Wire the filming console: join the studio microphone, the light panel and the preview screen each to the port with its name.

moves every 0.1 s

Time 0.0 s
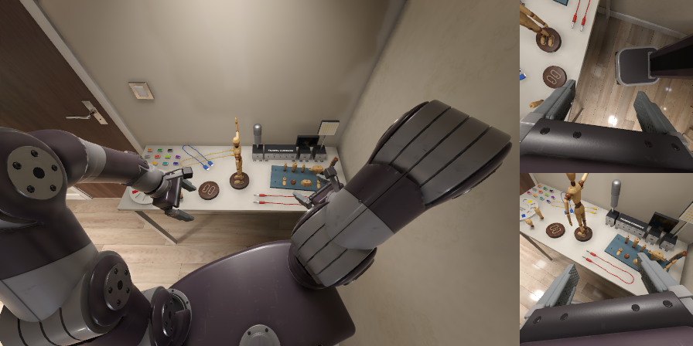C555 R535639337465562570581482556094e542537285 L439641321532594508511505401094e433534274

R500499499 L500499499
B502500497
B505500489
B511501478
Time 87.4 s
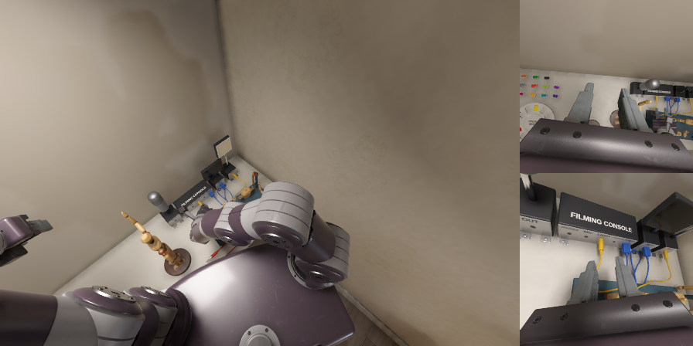C555 R431703343471567569546447571030e483608293 L363611287462582543574500567040e442528245

R504500460497472499500e509477495 Le500501500
R499507459492470499500e504481502 Le500501499
R498509458490470499500e505485505
R499509458489469498500e504489508 Le499498500
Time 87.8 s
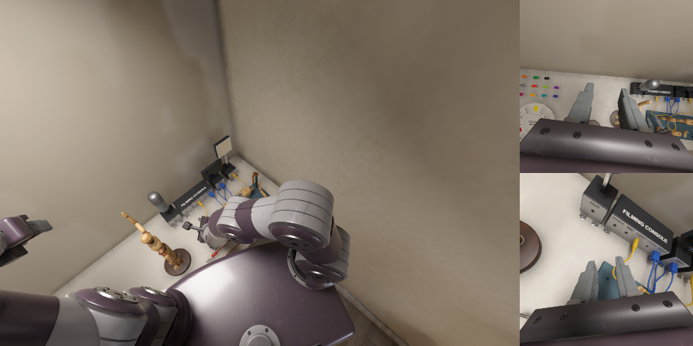C555 R430706326447573543510455589030e486601292 L363611287462582543574500567040e442528245

R502509458489469498500e501492512 Le500500500
R508510459488470498500e496493517 Le501502500
R514510460487470497500e491493523 Le501502500
R521510462486470495500
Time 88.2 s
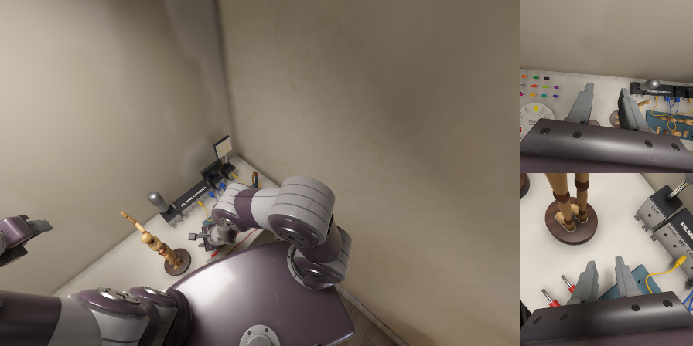C555 R434710309440580506469470590030e484597298 L363611287461582543574500567040e442528245

R529510465485471494503
R536510468485473493500e489500536 Le500501500
R539509472485475492500e485503538
R534507479487480493500e488505532 Le499499500
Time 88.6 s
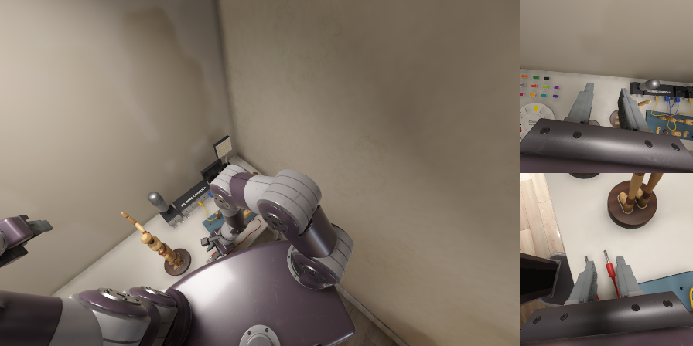C555 R448714297453582469436493577033e480597311 L363611287461582543574500567040e442529245

R526505486491486494500e493505523
R516503492495492497500e496504513
R507500497498497499500
hold
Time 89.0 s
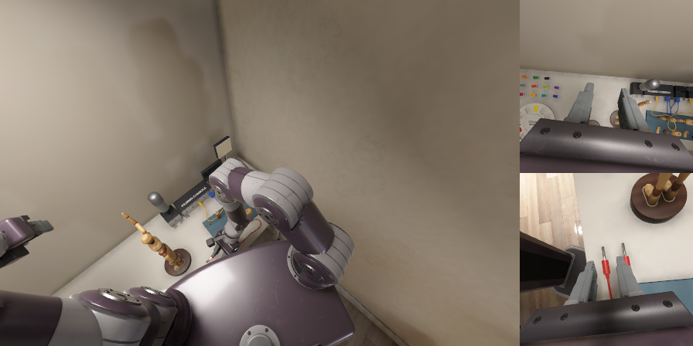C555 R453715294459582459429500570033e478599317 L363612287461582543574500567040e442528245

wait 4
R500500499
hold
hold
hold
